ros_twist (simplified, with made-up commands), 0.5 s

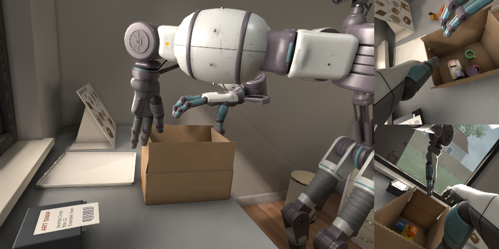R 690 -24 980, 44 -4 -90, 89 -7 44, 119, tips 21 -37 138, 30 150 140, 6 151 141. L 867 110 976, -7 46 -88, -16 87 47, 34, tips 73 -128 92, 36 -175 123, 6 -190 126. Base. Camera 972 653 1177, -32 -91 -25, -95 32 7

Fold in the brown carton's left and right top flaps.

right_twist: {linear: {x: 0.034, y: -0.003, z: -0.013}, angular: {x: -0.01, y: 0.02, z: 0.00}}
right_gripper: {position: 0.119}
right_thumb: {thumb_x: -0.001, thumb_y: -0.006, thumb_z: -0.002}
right_index: {index_x: 0.000, index_y: 0.000, index_z: 0.000}
right_middle: {middle_x: 0.000, middle_y: 0.000, middle_z: 0.000}
left_twist: {linear: {x: -0.035, y: 0.004, z: -0.008}, angular: {x: 0.00, y: 0.00, z: 0.00}}
left_gripper: {position: 0.037}
left_thumb: {thumb_x: 0.000, thumb_y: 0.000, thumb_z: 0.000}
left_index: {index_x: 0.004, index_y: -0.004, index_z: -0.011}
left_middle: {middle_x: 0.000, middle_y: 0.000, middle_z: 0.000}
cmd_vel: {linear: {x: 0.000, y: 0.000}, angular: {z: 0.000}}
